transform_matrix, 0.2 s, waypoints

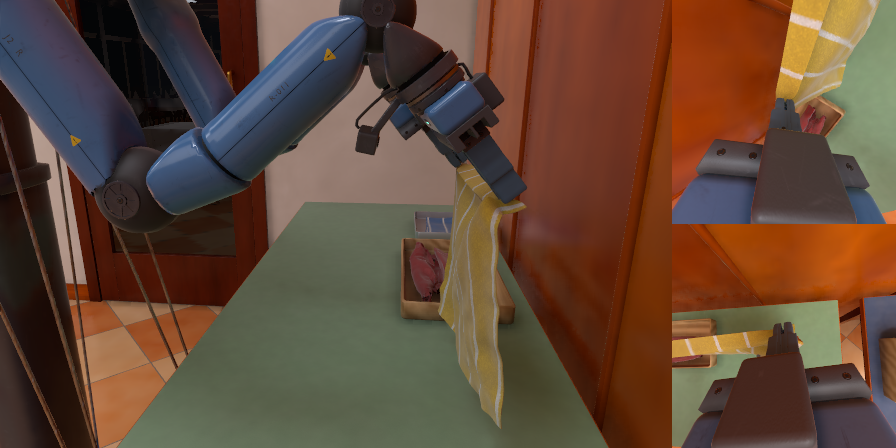R 669 -184 354, 63 7 -77, 11 -99 1, 2. L 640 71 345, 61 7 -79, -78 -10 -62, 2. Base. Camera 559 -714 468, -13 95 -29, 99 14 -1
right matrix: 0.769 0.113 0.629 0.669 0.092 -0.994 0.066 -0.184 0.633 0.008 -0.774 0.354; gripper: 0.002
left matrix: 0.119 -0.780 0.614 0.640 -0.993 -0.096 0.071 0.071 0.004 -0.618 -0.786 0.345; gripper: 0.002
base: 0.000 0.000 0.000

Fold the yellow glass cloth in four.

right matrix: 0.744 -0.018 0.668 0.640 -0.010 -1.000 -0.016 -0.211 0.668 0.005 -0.744 0.352; gripper: 0.000
left matrix: -0.021 -0.761 0.648 0.645 -1.000 0.013 -0.017 0.049 0.005 -0.648 -0.761 0.343; gripper: 0.000
